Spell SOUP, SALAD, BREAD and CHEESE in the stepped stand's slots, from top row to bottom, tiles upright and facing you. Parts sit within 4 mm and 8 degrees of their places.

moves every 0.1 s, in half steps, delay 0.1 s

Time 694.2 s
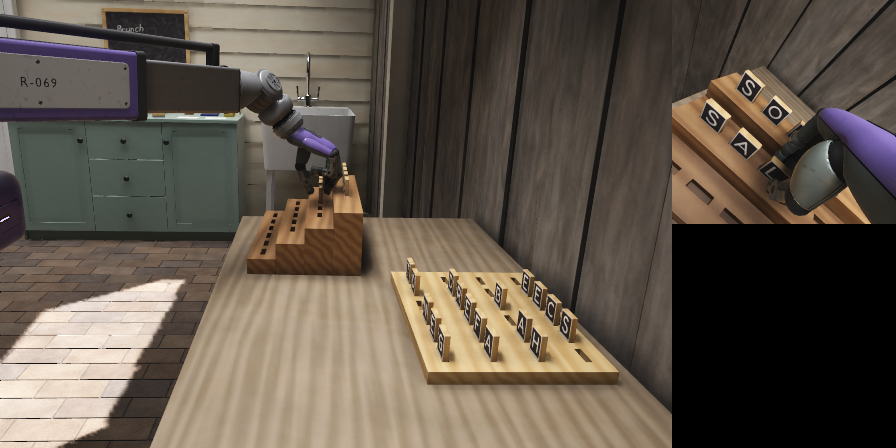C517 R493565531505600504599495515019t513528623i521563623m504562623r491531578l482532570e450514500

hold
hold
R500482498t502500500i502502500m502503500
R502462496
R510436484i502501500
R520422468
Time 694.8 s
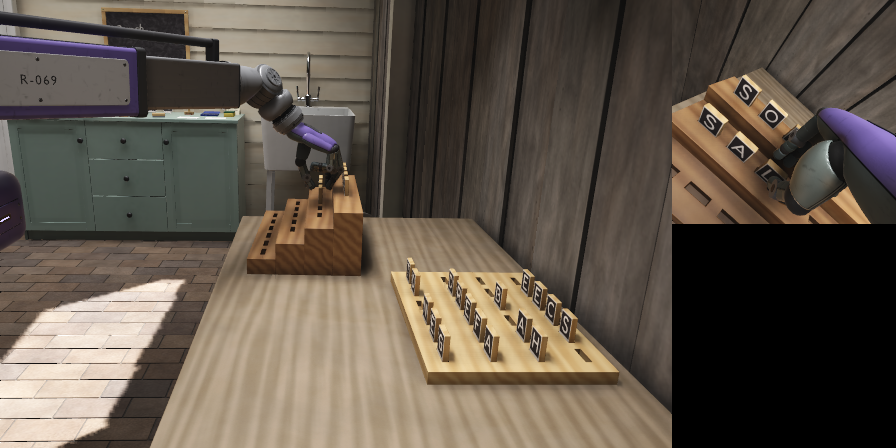C517 R493560531505600504599495515021t515530622i523565623m506566623r491531578l482532570e451508499

R534436444
R548460424
R558484412500502500500
R560500410500502498500
R558512408500502498500
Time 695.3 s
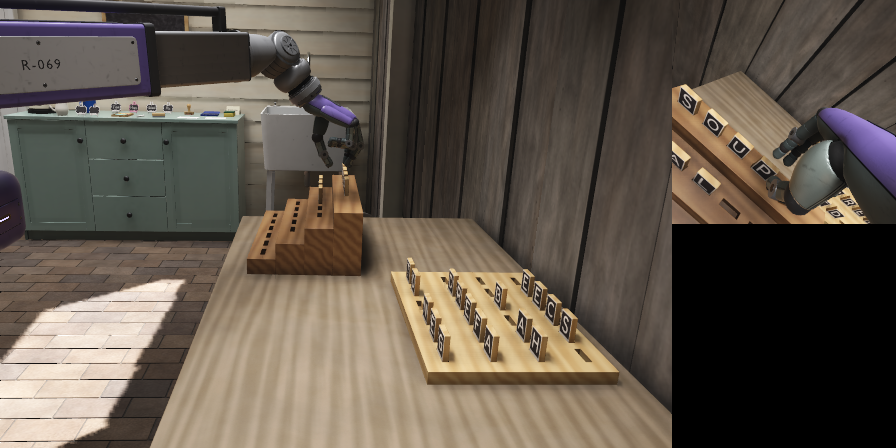C517 R505548513504600504599495514021t515530622i524565623m506566623r491531578l482532570e461501481

R556518410498504498500
R558522410498504498500
R558522410498504496500
R556522410498506496500
R558522410
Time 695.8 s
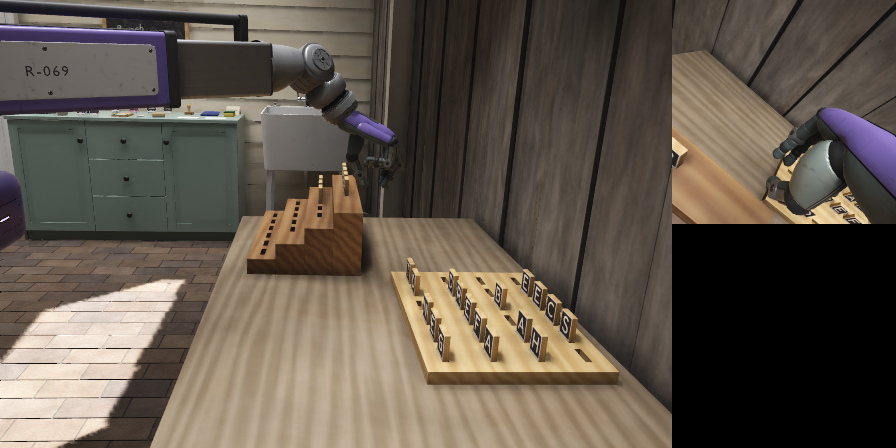C517 R523555486507600503599493511021t515530622i524565623m506566623r491531578l482532570e473506462

R558522410500504498500
R556522410498506496500
R556522410498506496500
R558522410498506496500
R558522410
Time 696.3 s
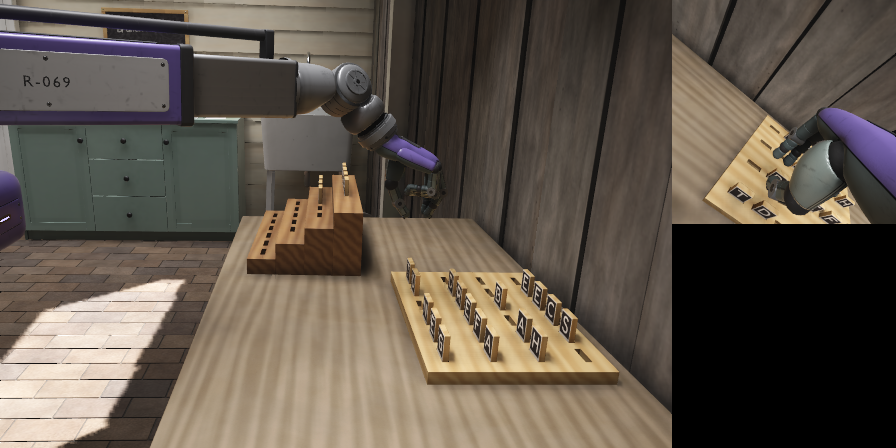C517 R537561465509600502599491507021t515530622i524565623m506566623r491531578l482532570e485512443

R556520410500504498500
R556522410500504498500
R556522412
R556520412498502498500
R558522410
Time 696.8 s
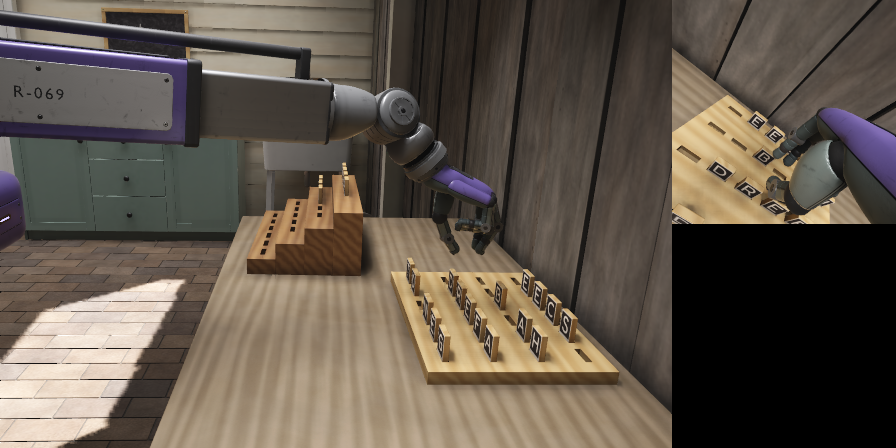C517 R553567441510600501599490504021t515530622i524565623m506566623r491531578l482532570e499518424

R554524414
R548526422
R532526446
R518526470
R504516488
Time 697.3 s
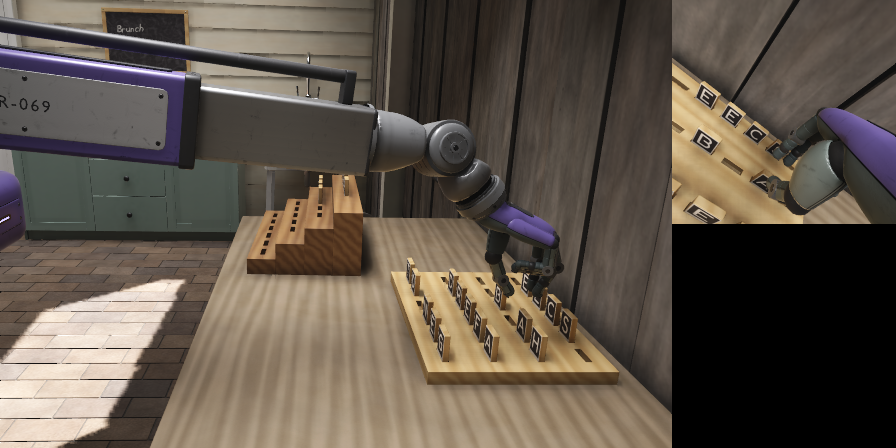C517 R566575422510599501599490504021t515530622i524565623m506566623r491531578l482532570e509525411

hold
R498496498
hold
R498500498
R498512500
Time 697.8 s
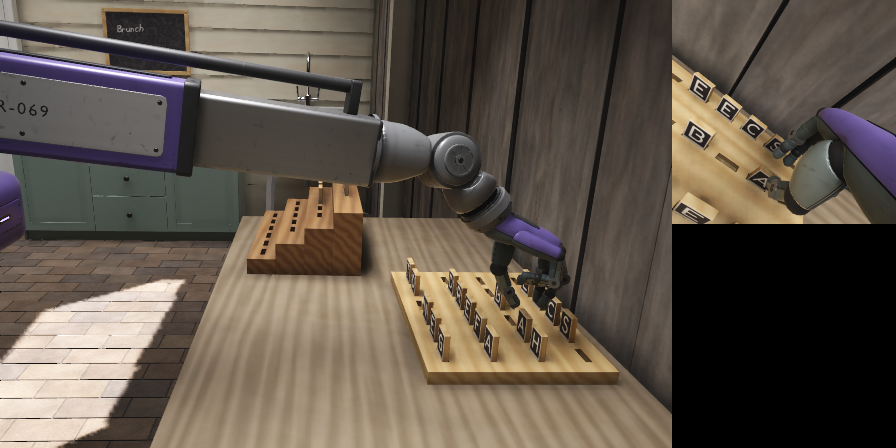C517 R566576421510599500599490504021t515530622i524565623m506566623r491531578l482532570e509526410

R500524498
R500524498
R498520498
R498510498
hold
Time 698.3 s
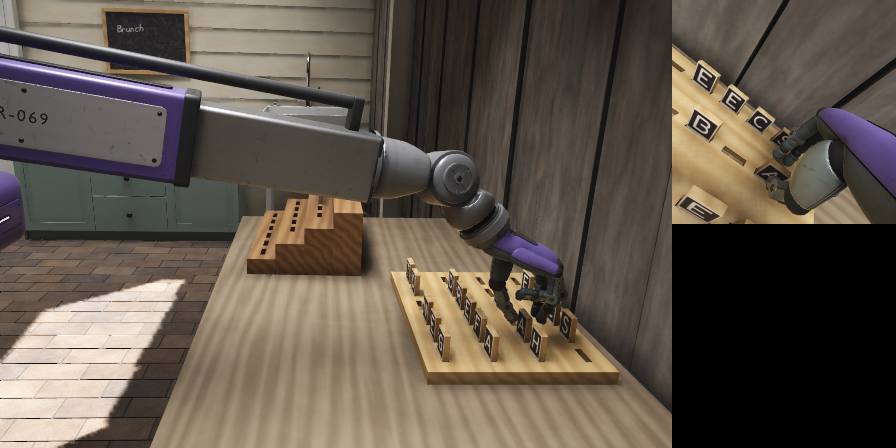C517 R566582421510599500599490504021t515530622i524565623m506566623r491531578l482532570e509531410

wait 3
Rt501507501i498497500m498496501
hold
Rt501509500i498497500
Ri499496499m499496500
Ri500495499m500496500
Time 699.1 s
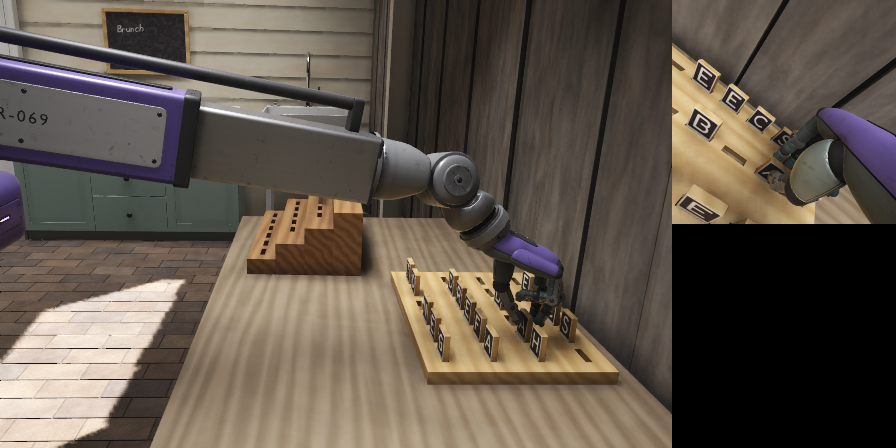C517 R566582421510599500599490504007t516539622i521561623m504561624r491531578l482532570e509530410

Ri500496499m500495499
Rm501495498
Rt499504498i500497499m501494498
Rt499504498i499497499
Rt499505498
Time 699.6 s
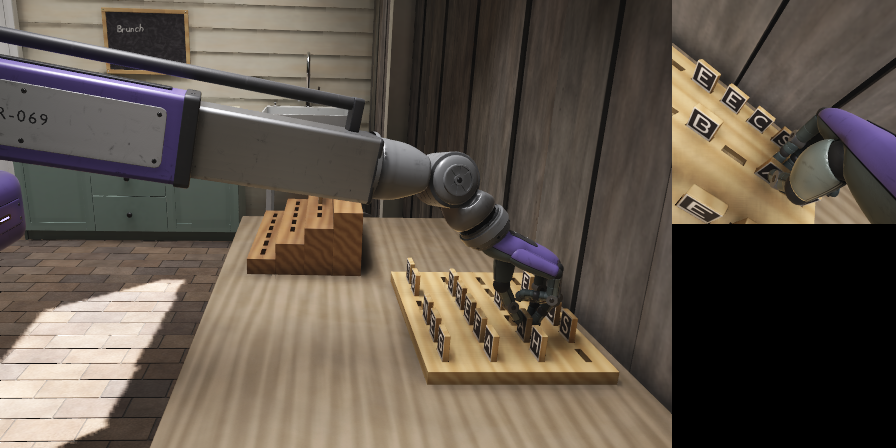C517 R566582421510599500599490504005t516538623i521558622m505557623r491531578l482532570e509530410

Rt499507497i499497499
Rt499510496
R498496498
R498482498
R496462502
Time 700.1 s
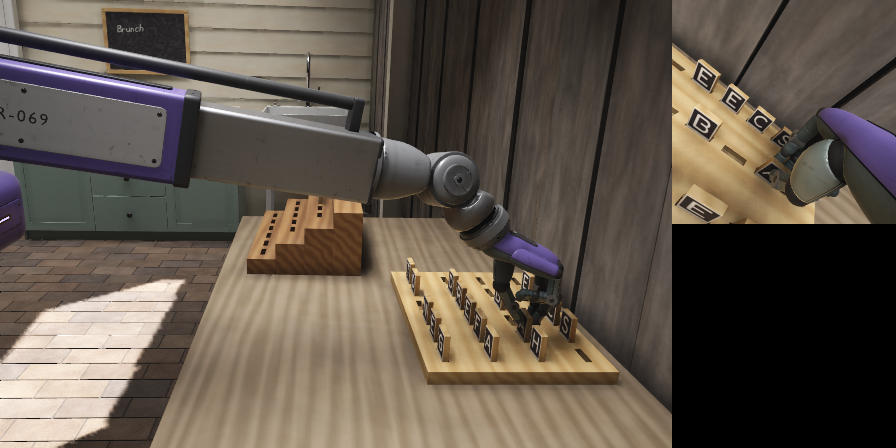C517 R566581421510599500599490504004t515539622i520558622m505557624r491531578l482532570e509529410

R482444518
R466436538
R452440560500500498500
R440454574
R434464582498500498500
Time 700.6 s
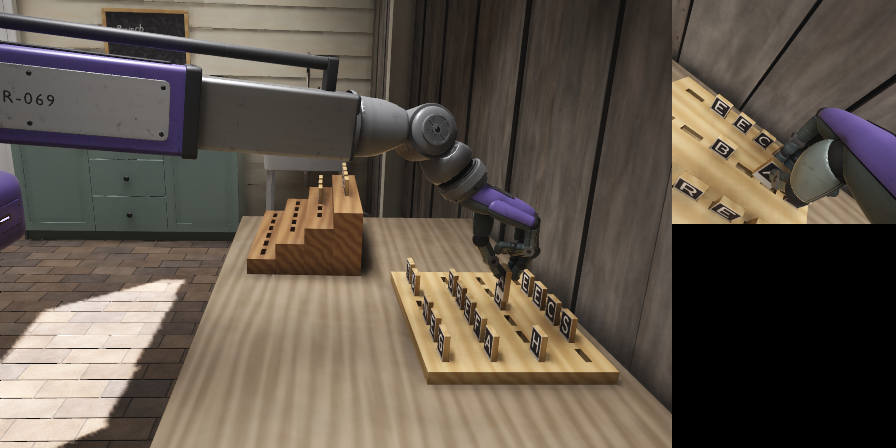C517 R555566436511599500599489504004t515539622i520558622m505557624r491531578l482532570e500517421

R436466582498500496500
R434466582498500496500
R434466582498500494500
R434468580498498494500
R434466580498498492500
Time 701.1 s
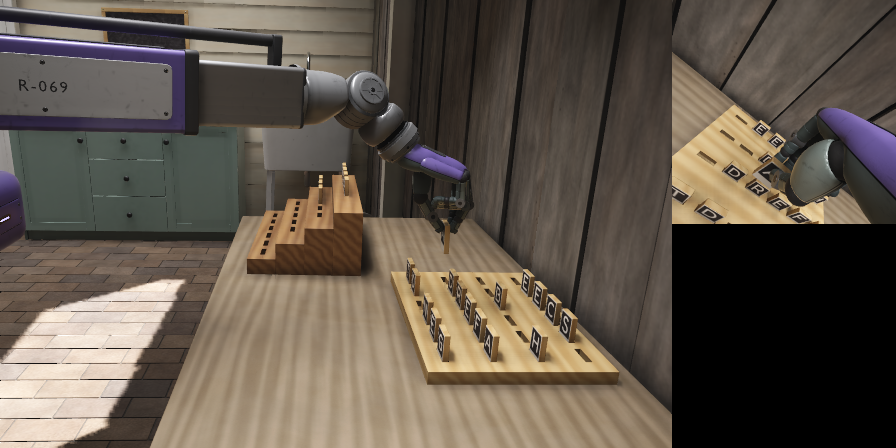C517 R539558456516599498599484504004t515539622i520558622m505557624r491531578l482532570e482512440

R434466582498498492500
R434466584496498492500
R434468582496500492500
R434468582496498492500
R434468580496498492500
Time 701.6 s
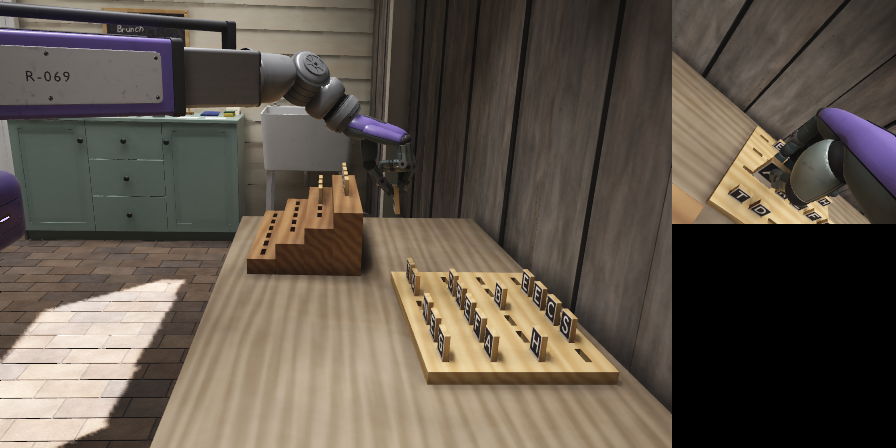C517 R520548481525597494597475507004t515539622i520558622m505557624r491531578l482532570e464507459

R434466582498498492500
R434468582498498492500
R434472582496500494500
R434480584498500496500
R434490584498498496500
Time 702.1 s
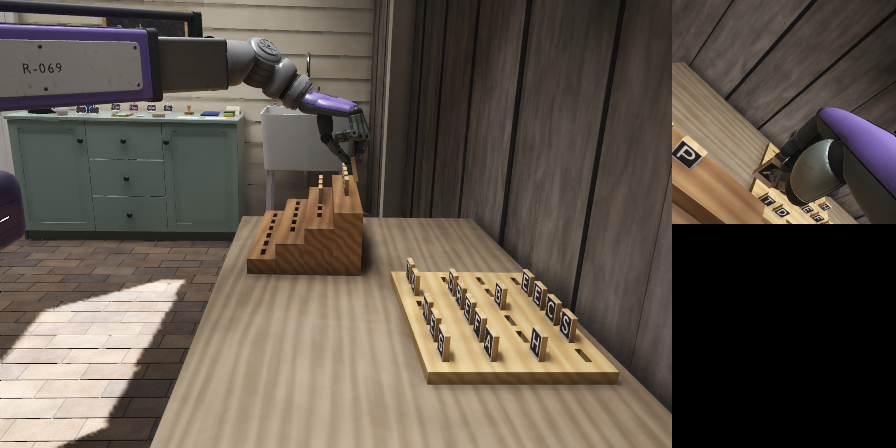C517 R504542502531595491595469507004t515539622i520558622m505557624r491531578l482532570e447503480

R436510580498498496500
R440532576
R458558554
R474576530
R488566512
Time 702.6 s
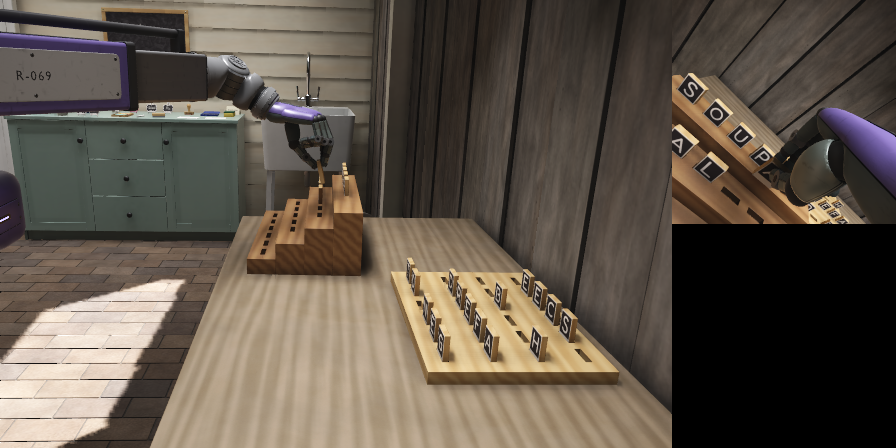C517 R491553519533594490594467508004t515539622i520558622m505557624r491531578l482532570e436513495

R496546502
R500522498
hold
hold
hold
R500504498496498496500
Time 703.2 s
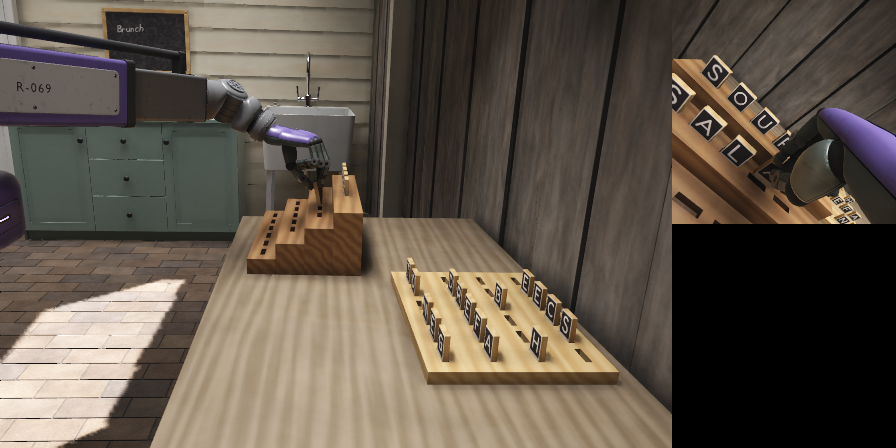C517 R490560520533594491594468509004t515539622i520558622m505557624r491531578l482532570e436518496

R500510498494496494500
R500510498496498496500
R500504498
R498502500
R496500502
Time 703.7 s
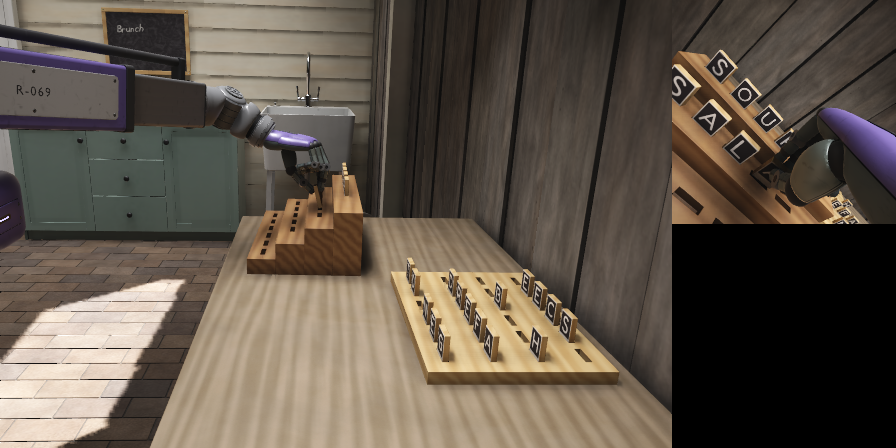C517 R490562520536593488593465511004t515539622i520558622m505557624r491531578l482532570e435521496

R494500504
R496500502500500502500
R504502498506500514500
R514504492512502526500
R520508488514502530500t498503500i501497499
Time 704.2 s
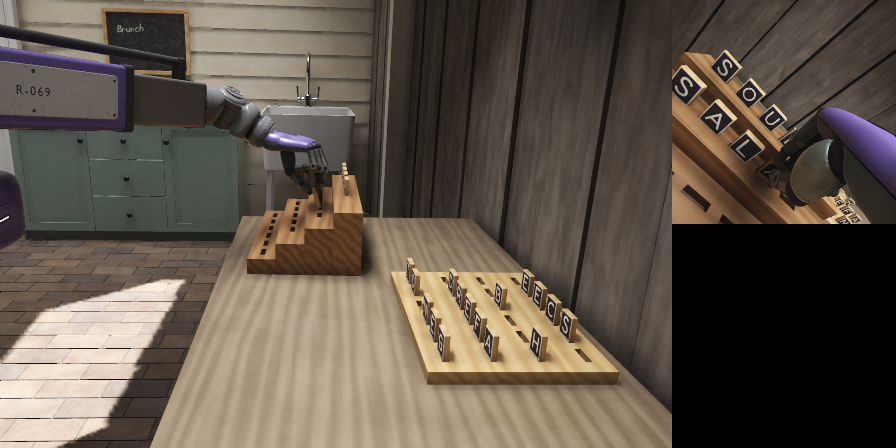C517 R490563520529595491595472510004t515539622i520558622m505557624r491531578l482532570e439519496

R518512488516502528500t498504500
R510508490512500516500t498505500
Rt499508498i501497499
R500498498t500511497
Rt500510496i500497499
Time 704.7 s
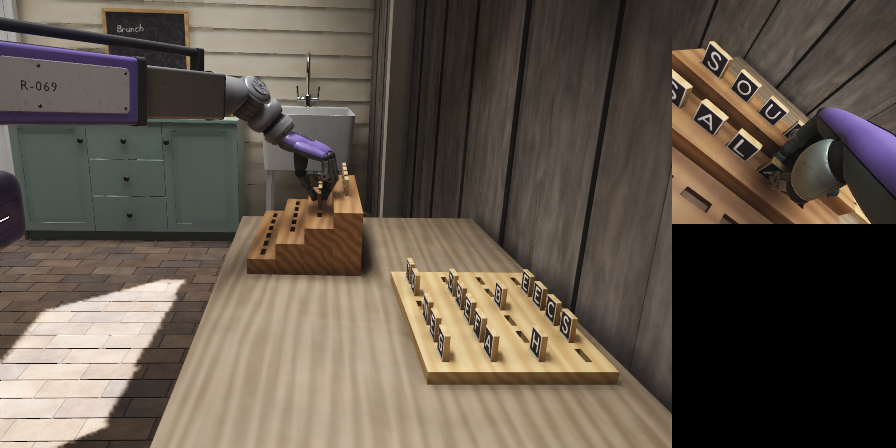C517 R492565519514599500599486507004t513538623i522558621m505557624r491531578l482532570e445517492

R500498498t498492500i500503500m500504500
Rt499493499i499503500
Rt499492500i499503500m501504500
Rt498492500i499505501m500504500
Rt499497499i499499500
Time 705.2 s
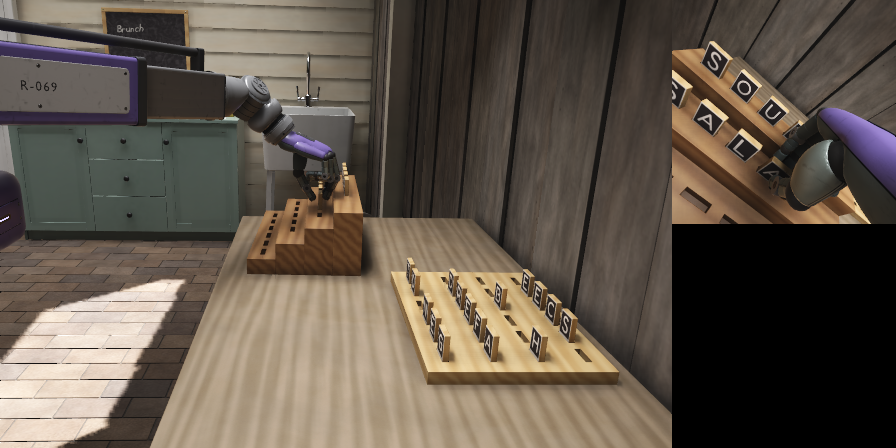C517 R493565519514599499599486507016t512531623i522562621m505561624r491531578l482532570e445517492

Rt499500499i500497500
Rt500502499i500497500
Rt500502500i500497500
Ri499500500m499500499
Rt500501500i500502501
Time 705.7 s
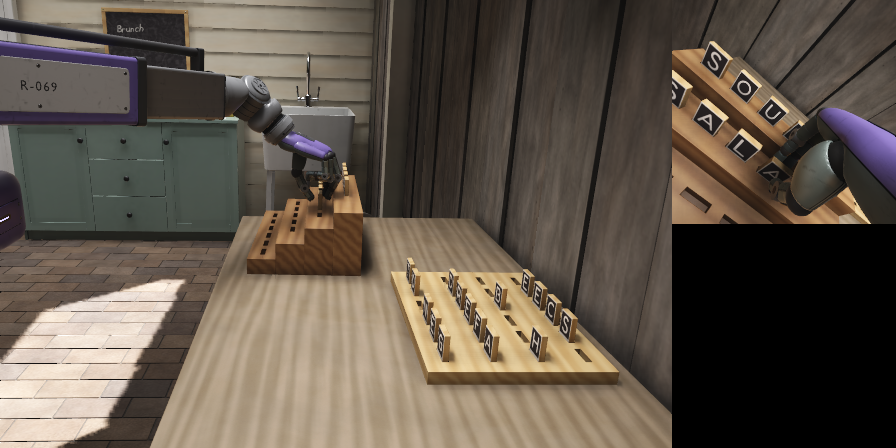C517 R493565519514599499599486507016t511530622i521559622m504563623r491531578l482532570e445517492

hold
Ri500503501
Ri500502500
Ri500502500
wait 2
R500482498t503499500i503502500m503502500
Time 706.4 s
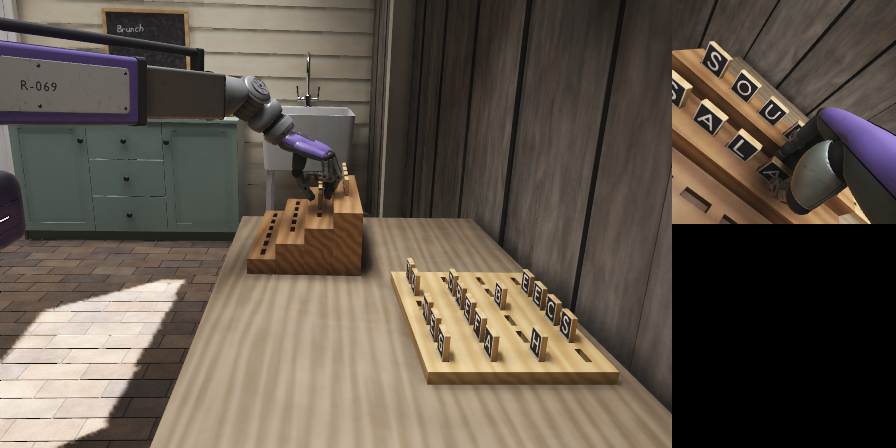C517 R493565519514599499599486507018t512531622i521564623m504563623r491531578l482532570e445517492

R502462496
R510438486t503499500
R520424474
R542436452
R562464430500502500500
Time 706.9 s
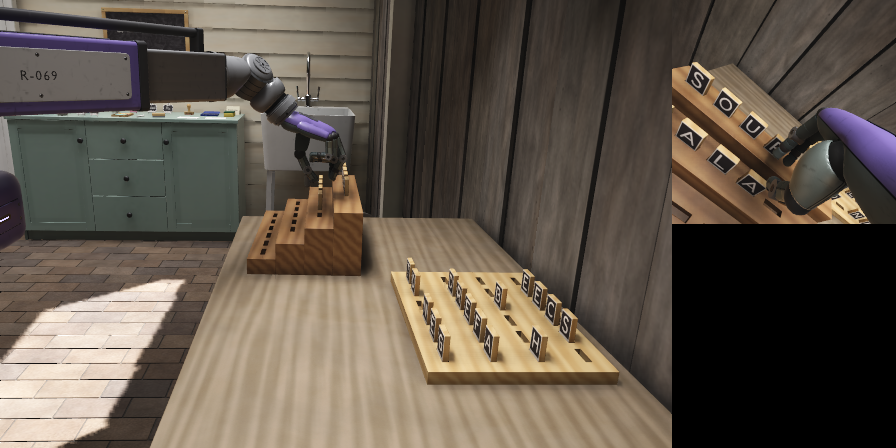C517 R496551515514599500599486507021t515530622i524566623m507565623r491531578l482532570e449504487

R572494422500502502500
R572514420
R570528422502502500500
R570532422502502500500
R570536422500502502500
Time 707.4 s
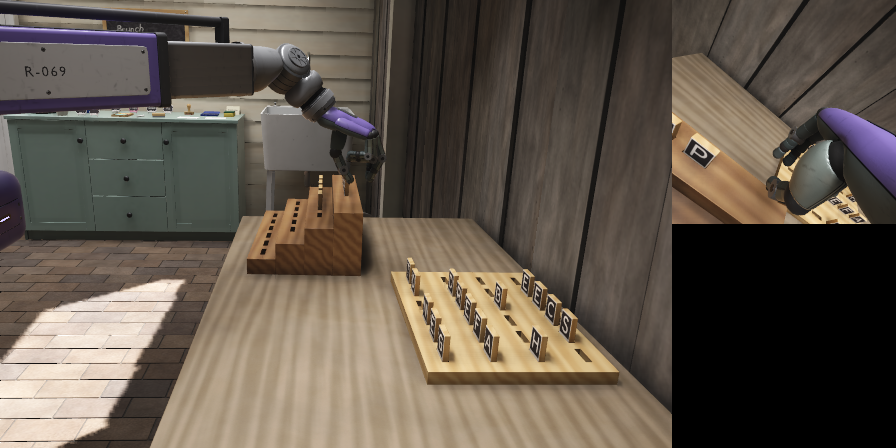C517 R515553495512599500599488506021t515530622i524566623m507565623r491531578l482532570e466507469

R568536424
R568536424500502500500
R568536422
R568536424502502500500
R568538424
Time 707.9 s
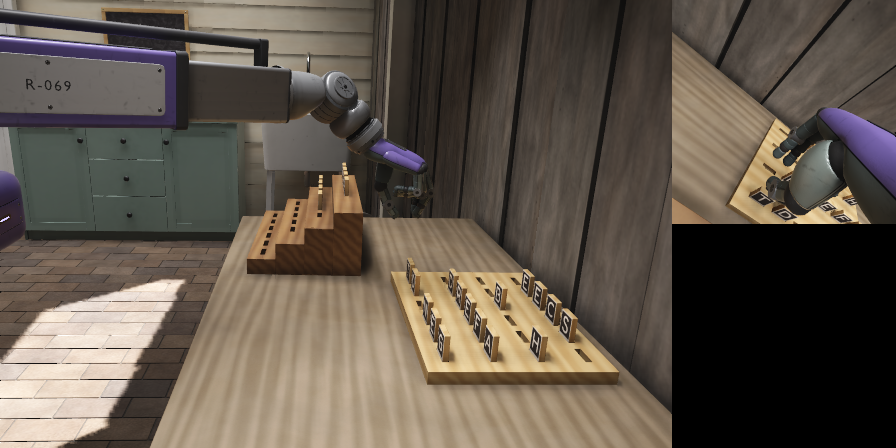C517 R534564474511599500599489505021t515530622i524566623m507565623r491531578l482532570e483516452

R562538428500502500500
R556538434
R538536454
R520528476
R506514490
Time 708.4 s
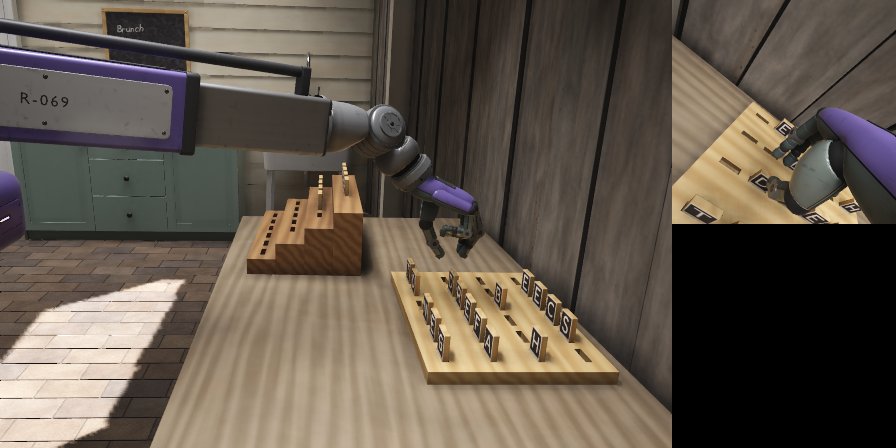C517 R549575458510599501599490504021t515530622i524566623m507565623r491531578l482532570e494525441

R500502496
hold
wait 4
R496498500
hold
hold
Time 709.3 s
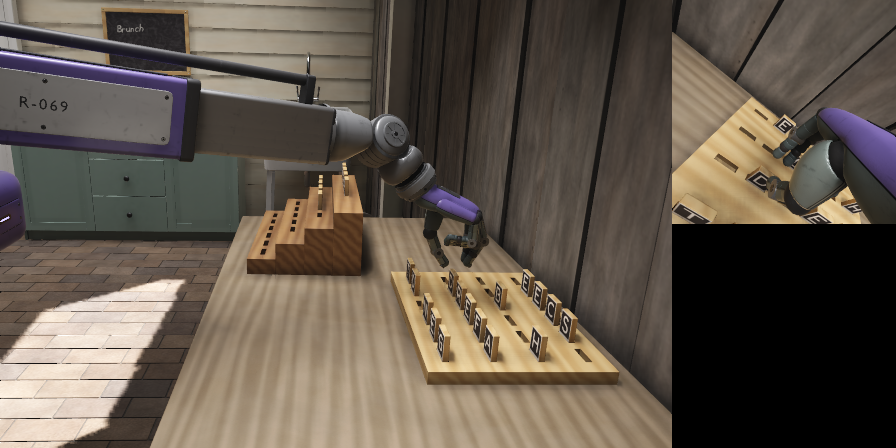C517 R549576458510599500599490504021t515530622i524566623m507565623r491531578l482532570e494525441

hold
R500512498
R500526498
R500528498
R498520498
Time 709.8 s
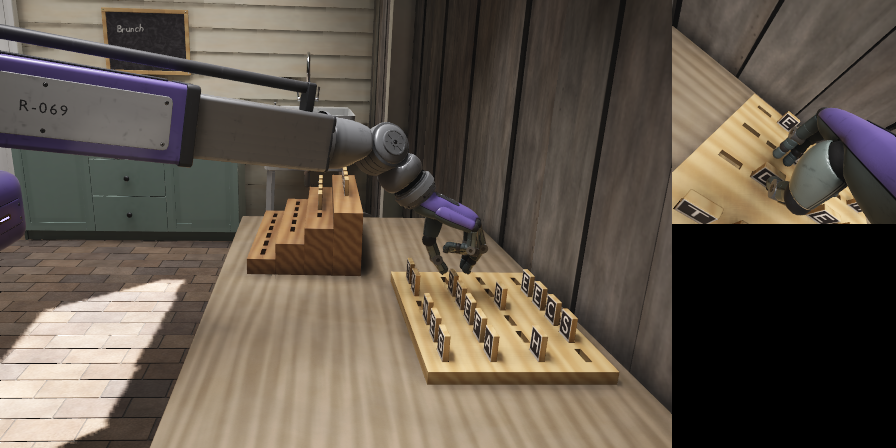C517 R549581458510599500599490503021t515530622i524566623m507565623r491531578l482532570e494529441

R498510498
hold
hold
hold
Rt501508501i498497500m498497501
hold
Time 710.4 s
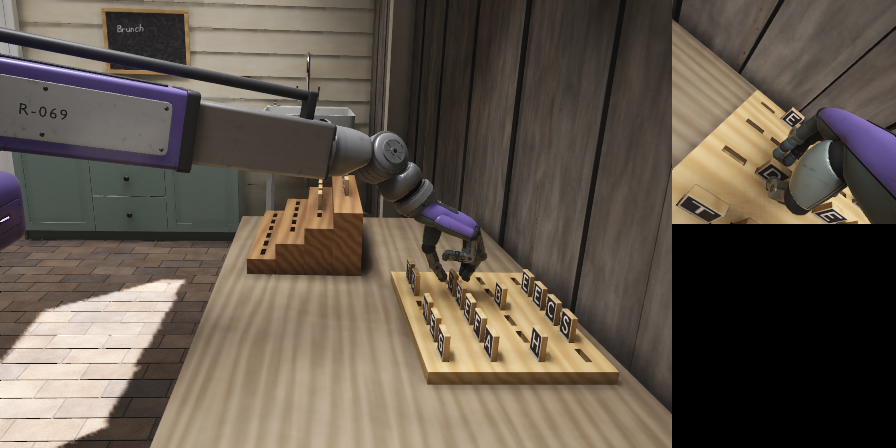C517 R549582458510599500599490504019t515531622i523565623m506565623r491531578l482532570e494530441

Rt501509500i498497500m498497501
Ri499496499m499496500
Ri499495499
Rm500496500
Rt500502499m500496500
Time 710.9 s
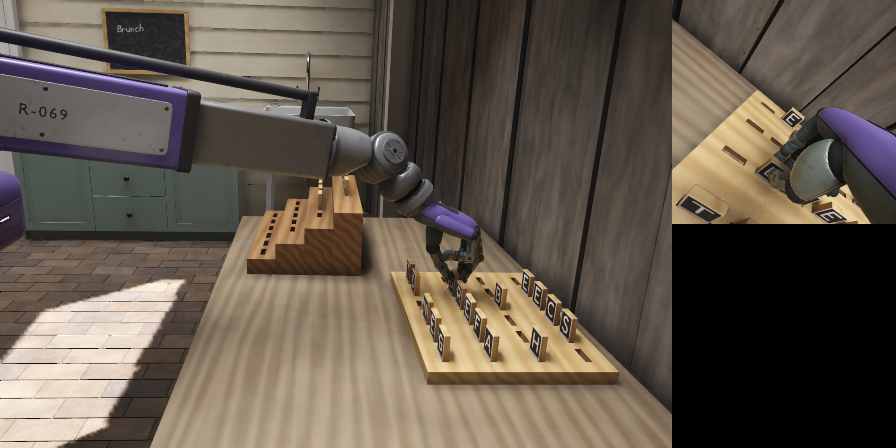C517 R549582458510599500599490504006t516538623i521560622m504560624r491531578l482532570e494530441

Rt499502499i500495499m500496500
Ri500494499m500495499
Rt499504498m500493497
Rt499505498i500494499m500493497
Rt499508497
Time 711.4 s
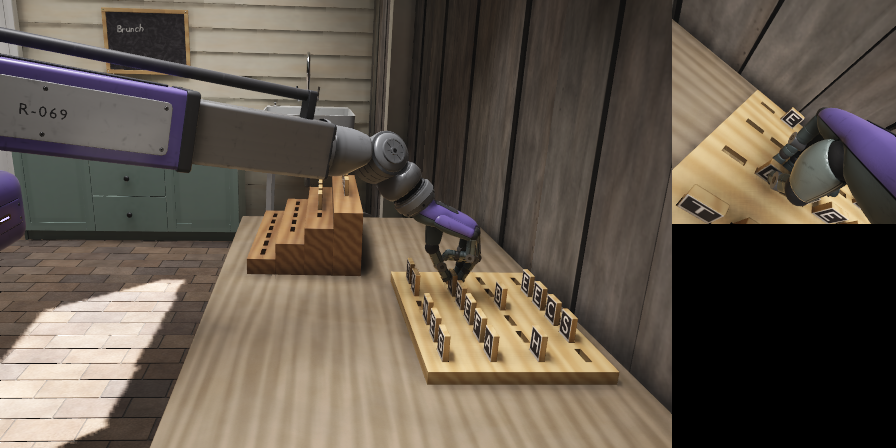C517 R549582458510599500599490504004t515536623i521555621m504555623r491531578l482532570e494530441

R500496498
R500482498
R498462498
R490436504
R482416512
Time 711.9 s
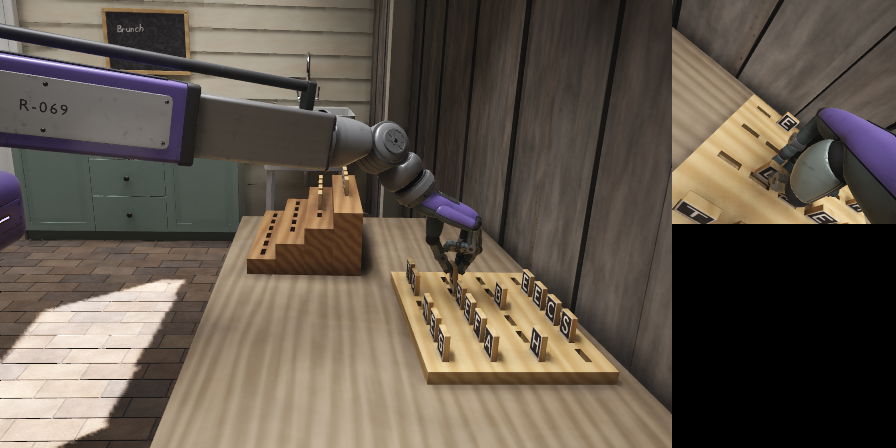C517 R549575458510599500599490504004t515536623i522555621m504555623r491531578l482532570e494524442

R466412526498500496500
R448418540498498494500
R432432554498498492500
R424448560496498492500
R420462564494498490500
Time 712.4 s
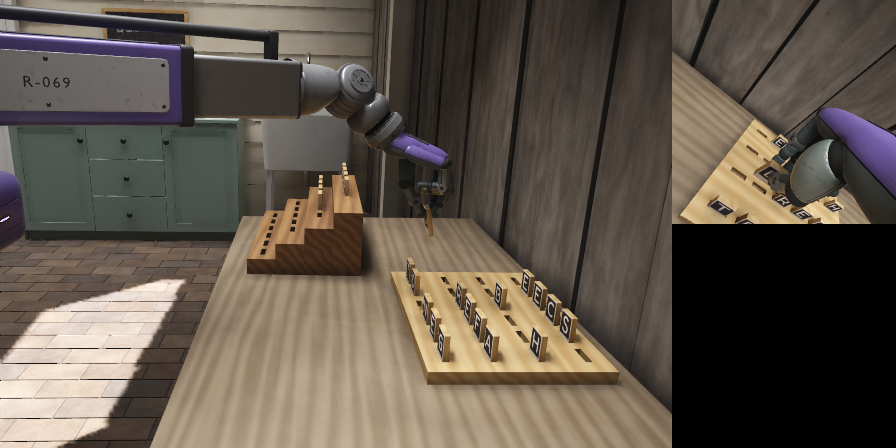C517 R534555470516599498599484505004t515536623i522555621m504555623r491531578l482532570e478509452

R418470566494500488500
R416476566494500488500
R414480568494498488500
R416484568496498488500
R414486570496498488500
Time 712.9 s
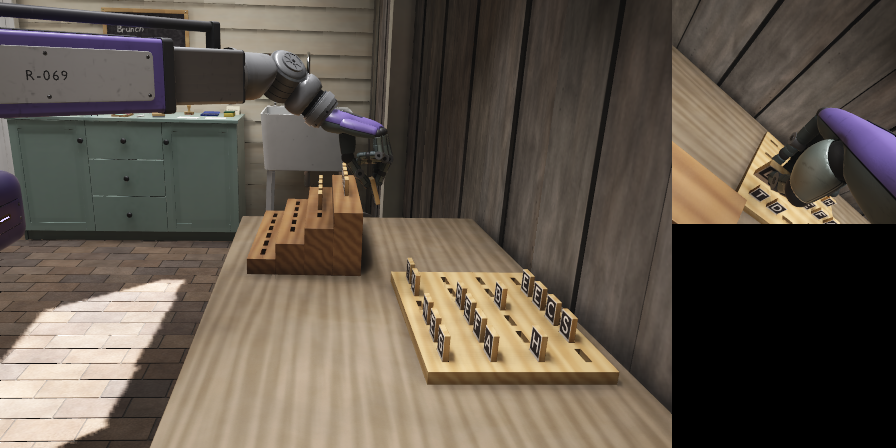C517 R512549489528596493596473507004t515536623i522555621m504555623r491531578l482532570e455508468

R414496570496498492500
R418506566498498494500
R430528556
R444548546
R466550526
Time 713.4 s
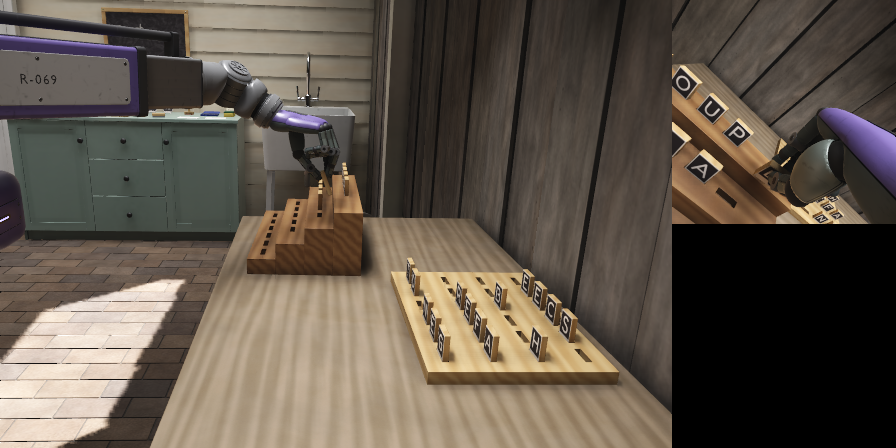C517 R492554506533594491594467509004t515536623i522555621m504555623r491531578l482532570e436514482

R486538510
R496520500500500500500
R500506498
hold
hold
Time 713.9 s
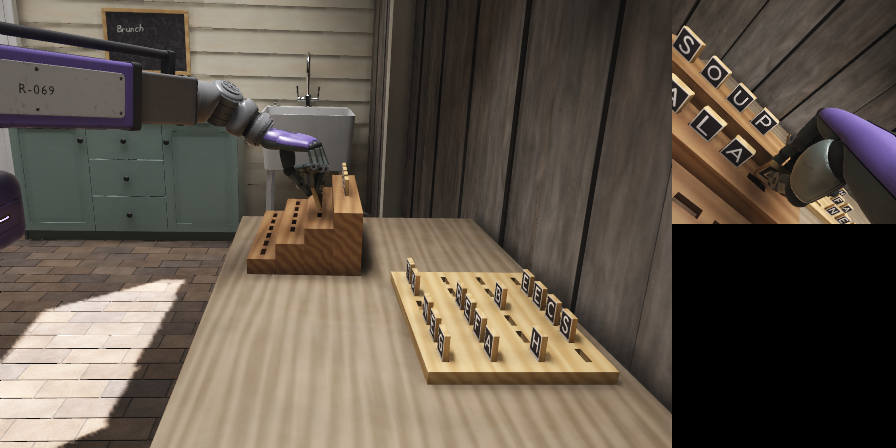C517 R490560507533594491594467509004t515536623i522555621m504555623r491531578l482532570e435518484

hold
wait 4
R506504498498502512500
R510508500498506522500
R508506500500504516500
R502504498500502506500
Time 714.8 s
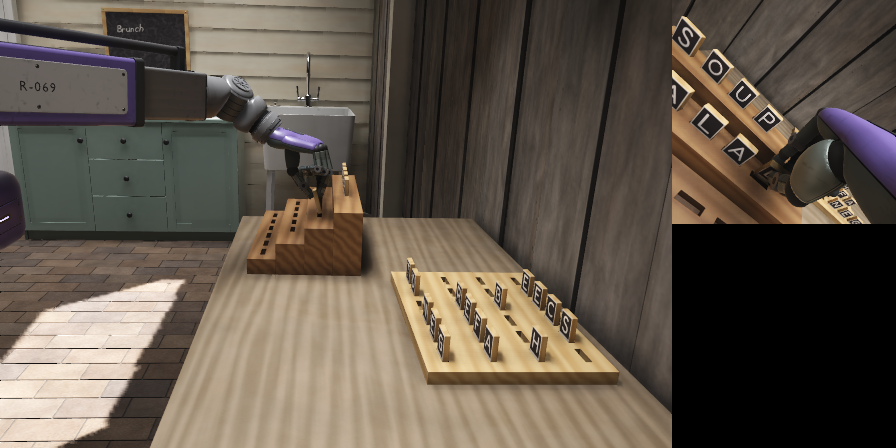C517 R491561507523597489597477507004t515536623i522555621m504555623r491531578l482532570e440516485

R498502500
R496500502
R494500502
R496500502502500502500
R506502498506500514500
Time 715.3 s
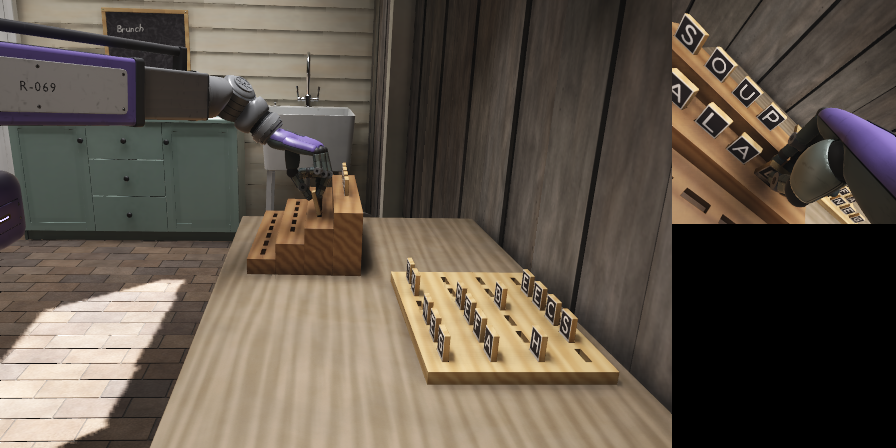C517 R491562508522597490597478506004t515536623i522555621m504554623r491531578l482532570e439517486

R514506492510502524500
R516510488516502524500
R514510486516502518500
R508508490510500510500
R502502496
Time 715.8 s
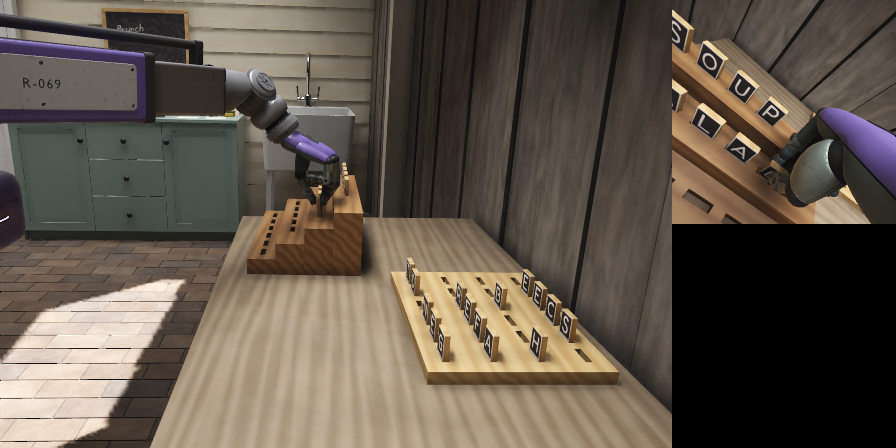C517 R493565506505600500600495504004t515536623i522555621m504554623r491531578l482532570e448514481

hold
hold
Rt498492500i500504501m500504500
Rt498493499i499503501
Rt499493499i499503501m501504500
Rt499494500i500503501m500504500
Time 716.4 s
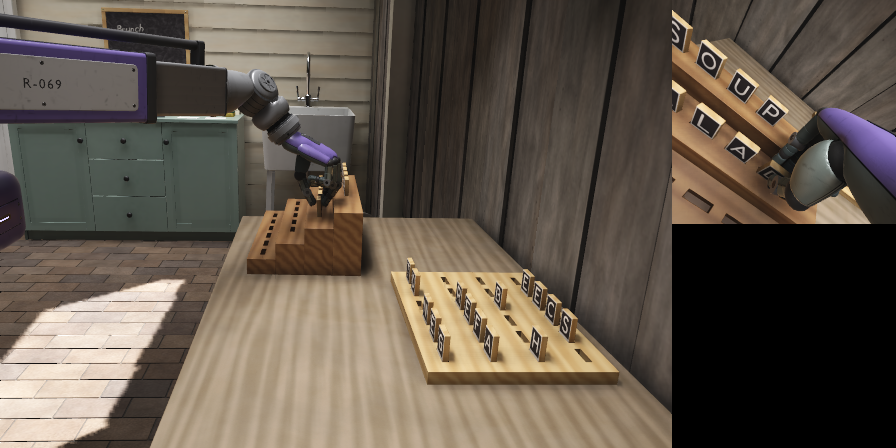C517 R493565506505600501600495504013t513530622i521557622m504558623r491531578l482532570e448514481

Rt499499500i500503501m500504500
Rt500502500i500503501
Ri500503501m500503500
Rt500502500i500503501
hold
Rt500501500i500502500
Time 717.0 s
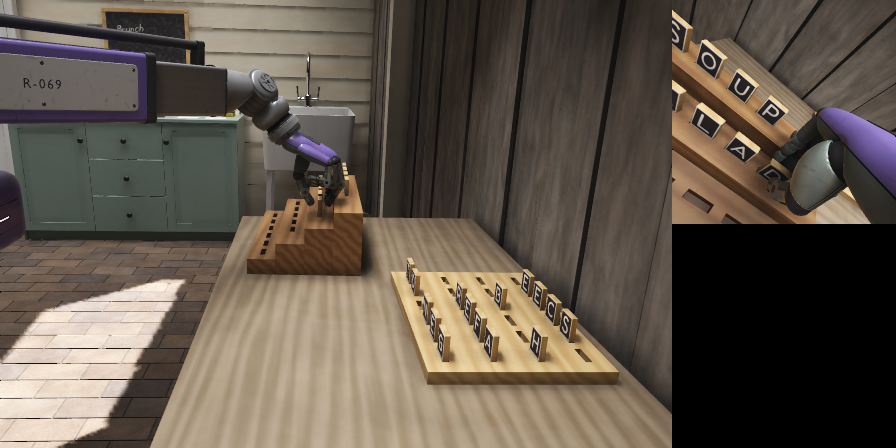C517 R493565506505600501600495504019t513530622i521564623m504563623r491531578l482532570e448514481

Rm500502500
hold
R500496498t502500500i503501500m501502500
R500484498m502503500
R502468496i502501500
R518454482m502501500
R538446466
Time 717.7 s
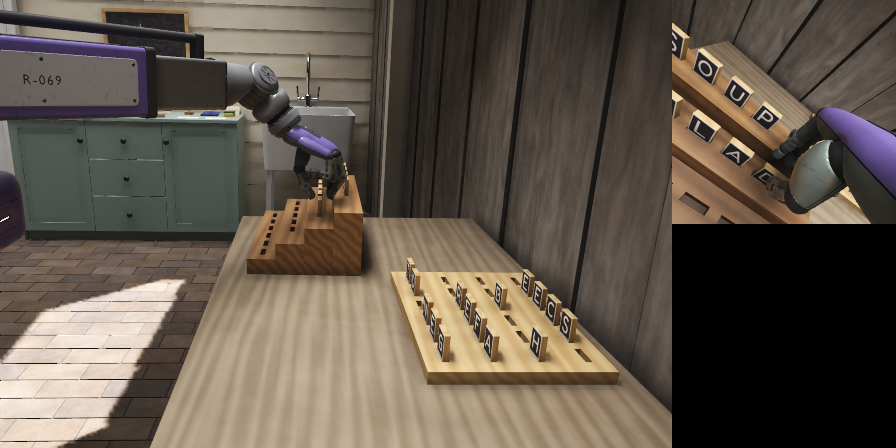C517 R495559505505600501600495504021t515530622i524565623m506566623r491531578l482532570e450509479

R560464448
R572488436
R578506432
R580514432500500498500
R578516432500500496500
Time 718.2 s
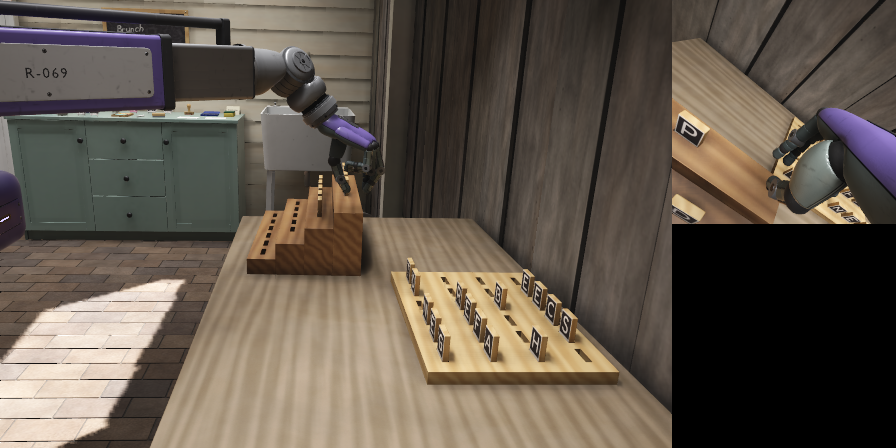C517 R514556489505600501600495504020t515530622i524565623m507566623r491531578l482532570e466507466

R576514430500500496500
R576512430500500496500
R578514432500500494500
R576516432
R576514432500500496500
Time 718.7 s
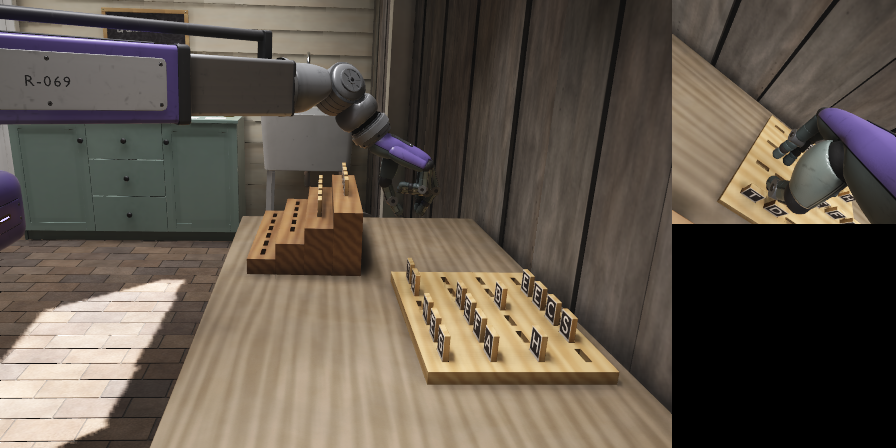C517 R538561469508600501600492504020t515530622i524565623m507566623r491531578l482532570e483512451

R578514432
R578514432498500496500
R576518432
R574524432
R566534440500502498500
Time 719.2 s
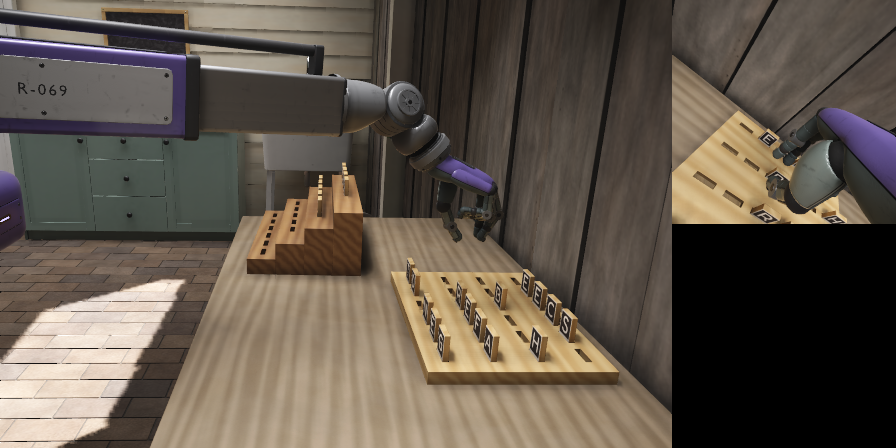C517 R557566453509600500599491505020t515530622i524565623m507566623r491531578l482532570e502517437

R554544452
R532542470
R512534486
R500516494
R498504496
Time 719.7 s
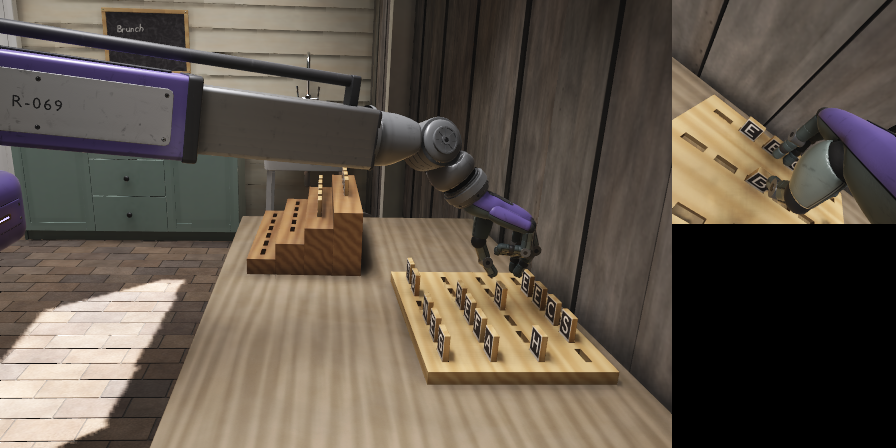C517 R565576446510599500599490504020t515530622i524565623m507566623r491531578l482532570e509525432

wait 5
R496496498
hold
hold
hold
R500514498
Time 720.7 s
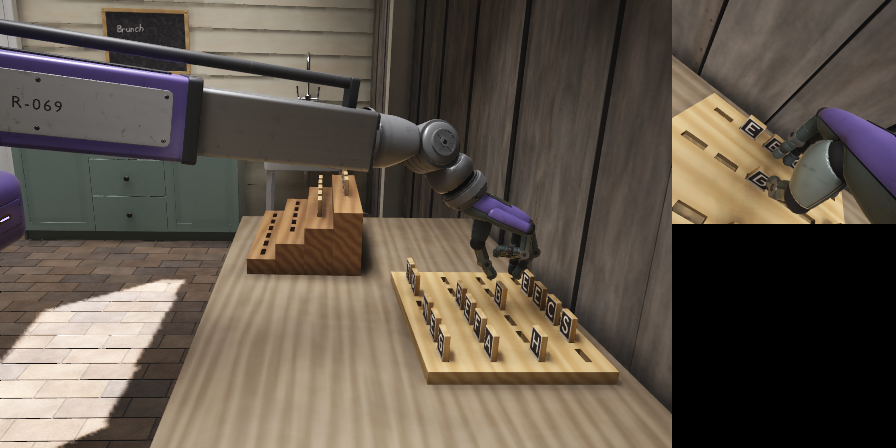C517 R565576446510599500599490504020t515530622i524565623m507566623r491531578l482532570e509525432

R500528500
R498528500
R498520498
hold
R498500498
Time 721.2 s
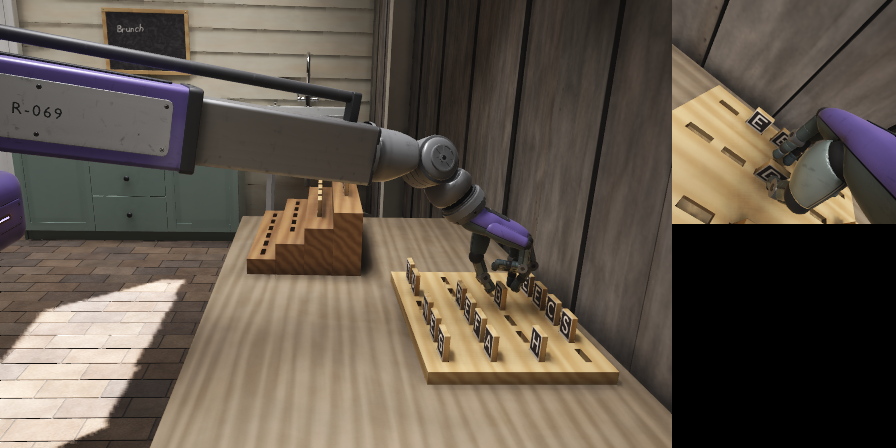C517 R565582446510599500599490504020t515530622i524565623m507566623r491531578l482532570e509531432

hold
R498498498
Rt501508500i498496499m498497500
Ri498495499
Rt501508499m498497500
Rt500504500i499497500m499496501
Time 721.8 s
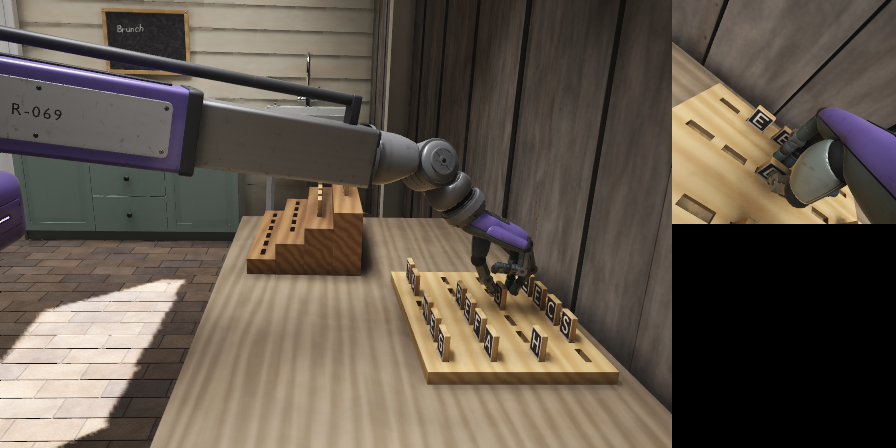C517 R565582446510599500599490504009t516538622i522561622m505563623r491531578l482532570e509531432

Ri499497499m499496500
Rm499496500
Rt500503499i500497499m500496500
Rt500506498i500497499
Rt500507497i501497499m500496500
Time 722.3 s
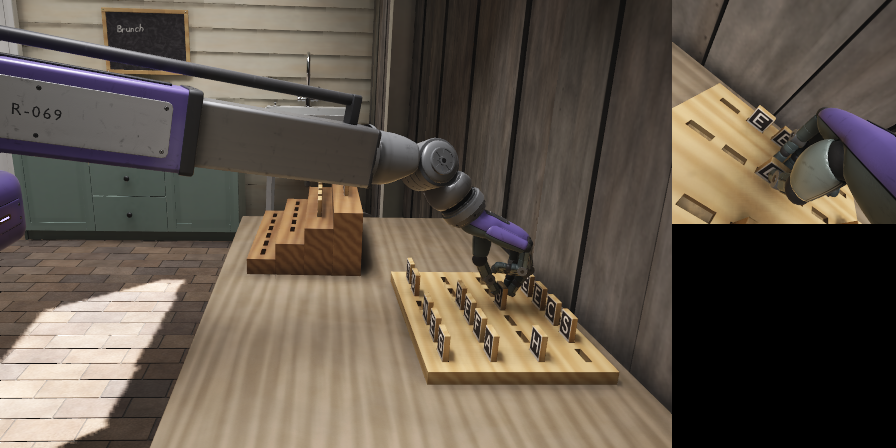C517 R565582446510599500599490504005t516539622i521559622m504559624r491531578l482532570e509531432

Rt500508497
Rt500509497m500495499
Rt500510497m501494498
hold
R498494498
